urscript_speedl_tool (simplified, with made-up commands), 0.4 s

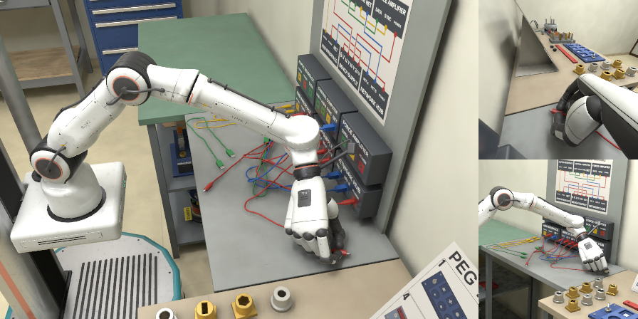R 213 773 611, 47 86 -21, -41 0 -91, 0, tips 24 54 153, 26 79 156, 9 62 93, -14 58 83, -30 58 75. Base. Camera 775, -2 62 78, 100 3 0

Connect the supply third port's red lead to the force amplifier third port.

speedl(in_tool([0.038, 0.004, -0.103, 0.12, 0.00, -0.20]), a=5)
rq_move(255)
set_thumb([-0.003, -0.021, 0.015])
set_index([-0.005, 0.022, 0.017])
set_middle([0.000, 0.003, -0.010])
set_ring([-0.001, 0.002, -0.007])
set_little([-0.001, 0.003, -0.007])
set_base([0.000, 0.000, 0.000])
